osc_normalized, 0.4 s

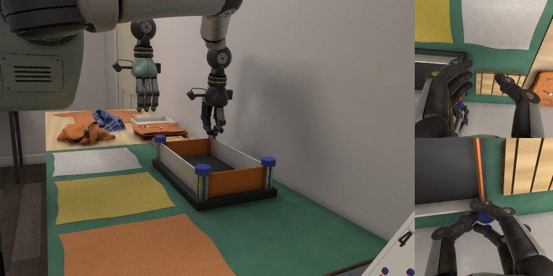R 551 129 110, 1 11 -99, 0 99 11, 27, tips 0 -18 142, 23 -13 139, 0 27 151, -23 -15 139. L 344 215 186, 0 0 -100, 0 100 0, 39, tips 0 29 145, 23 -27 147, 0 -28 147, -23 -27 146. Base. Camera 65 -795 330, 44 87 -23, 90 -44 4

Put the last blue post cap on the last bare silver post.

[0.010, -0.003, 0.001, 0.000, 0.000, 0.000, 0.80, 0.000, 0.000, 0.000, 0.000, -0.008, -0.003, 0.000, -0.006, -0.007, 0.000, 0.000, 0.000, 0.002, 0.000, -0.001, 0.000, 0.000, 0.000, 0.37, 0.000, 0.000, 0.000, 0.000, 0.000, 0.000, 0.000, 0.000, 0.000, 0.000, 0.000, 0.000, 0.000, 0.000, 0.000]
